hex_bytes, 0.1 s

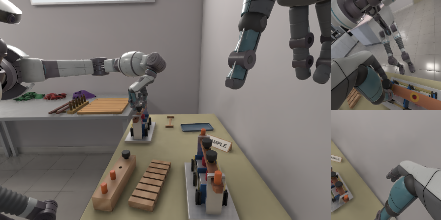R 154 32 246, 0 100 0, 93 0 37, 119, tips 21 -14 152, 30 130 154, 6 130 155. L -148 285 898, 0 100 1, 74 0 67, 19, tips 22 -30 153, 23 -84 155, 9 -55 78. Base. Camera 461, -1 32 95, 100 2 0

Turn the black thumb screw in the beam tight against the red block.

800800800800800800000800800800800800800800800800800800800801808562C5C80080080080080080080080D834800800800
